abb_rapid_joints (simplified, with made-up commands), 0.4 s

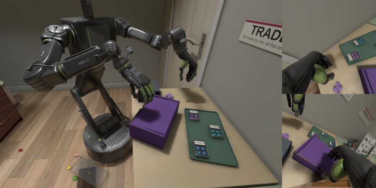R joints 68 40 -59 101 50 -76 38, 575 -152 139, 8 2 -100, 96 26 8, 54, tips 15 12 124, 21 81 125, 4 81 126, -13 81 122, -27 84 109. L joints 73 16 -53 70 37 -96 78, 646 118 142, -1 -27 -96, -79 -59 18, 22, tips 15 -28 125, 21 -65 125, 4 -66 125, -13 -66 122, -27 -68 109. Torso joints 434. Base. Camera 879 -519 481, -53 63 -56, 76 65 0
T_ROB_R: MoveAbsJ [68.1,39.8,-58.6,100.7,50.1,-76.0,37.7], v10, fine, tool0;
T_ROB_R: g_MoveTo 53.7;
T_ROB_R: Set_thumb [14.6,12.4,124.1];
T_ROB_R: Set_index [21.5,80.9,125.1];
T_ROB_R: Set_middle [4.0,81.3,125.7];
T_ROB_R: Set_ring [-12.6,80.8,122.0];
T_ROB_R: Set_little [-27.1,83.9,109.3];
T_ROB_L: MoveAbsJ [72.8,16.4,-52.6,70.3,36.7,-95.9,77.8], v10, fine, tool0;
T_ROB_L: g_MoveTo 22.1;
T_ROB_L: Set_thumb [14.7,-28.4,124.6];
T_ROB_L: Set_index [21.0,-65.3,125.2];
T_ROB_L: Set_middle [3.7,-65.6,125.0];
T_ROB_L: Set_ring [-12.7,-66.2,121.6];
T_ROB_L: Set_little [-27.0,-67.5,109.1];
Set_torso [434.2];
Set_base [0.0,0.0,0.0];

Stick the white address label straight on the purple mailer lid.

T_ROB_R: MoveAbsJ [68.1,40.9,-58.5,102.4,50.1,-75.5,38.5], v20, fine, tool0;
T_ROB_R: g_MoveTo 53.6;
T_ROB_R: Set_thumb [14.7,12.4,124.1];
T_ROB_R: Set_index [20.9,81.5,125.4];
T_ROB_R: Set_middle [4.0,80.7,124.9];
T_ROB_R: Set_ring [-12.5,81.0,122.1];
T_ROB_R: Set_little [-27.1,83.8,109.3];
T_ROB_L: MoveAbsJ [72.8,16.4,-52.6,70.1,36.6,-95.8,77.8], v10, fine, tool0;
T_ROB_L: g_MoveTo 22.2;
T_ROB_L: Set_thumb [14.7,-28.2,123.9];
T_ROB_L: Set_index [21.0,-65.4,125.3];
T_ROB_L: Set_middle [3.7,-65.8,125.1];
T_ROB_L: Set_ring [-12.7,-67.1,121.6];
T_ROB_L: Set_little [-27.1,-67.3,109.0];
Set_base [0.0,0.2,0.0];
